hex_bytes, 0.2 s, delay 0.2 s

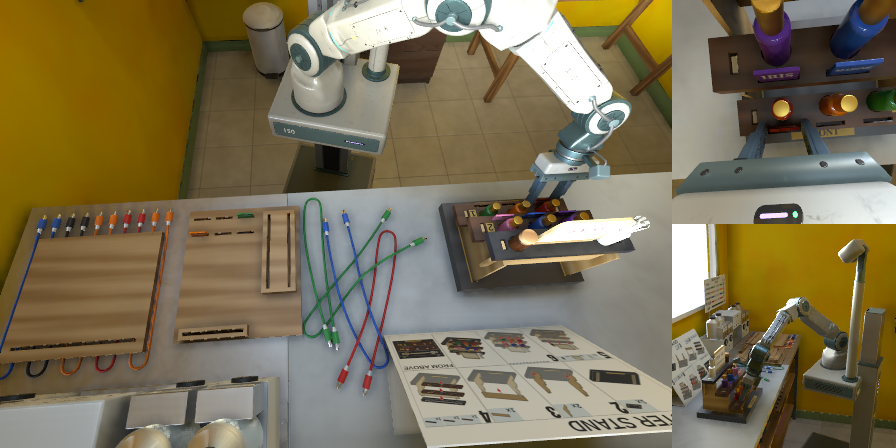R 511 644 347, 2 94 -34, -100 0 -7, 48. Base. Camera 740, 1 92 40, 100 -1 0

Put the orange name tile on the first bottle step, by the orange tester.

81D822710800800800903800800800
